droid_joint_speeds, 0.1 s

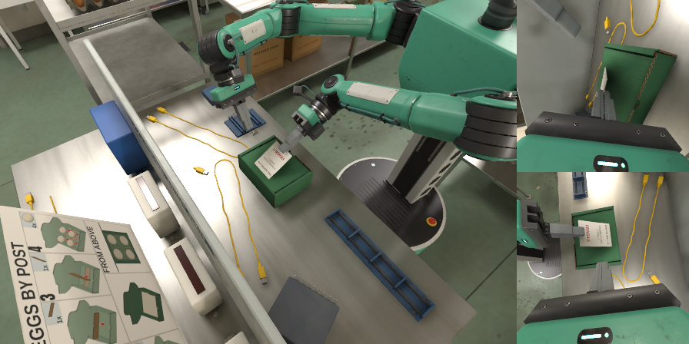R joints 93 32 -77 65 -66 91 -61, 718 -160 159, -9 50 -86, 99 15 -2, 0. L joints 111 3 -113 100 -131 83 24, 653 -68 112, 85 10 -51, -51 -6 -86, 0. Torso joints 550. Base. Camera 967 360 726, -28 -52 -81, -87 49 -2

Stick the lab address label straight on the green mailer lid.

[-0.07, -0.23, -0.01, -0.03, -0.05, -0.06, -0.11, 0.96, -0.06, -0.01, -0.05, 0.04, -0.08, -0.01, 0.06, 0.99, 0.000, 0.000, 0.000, 0.00]
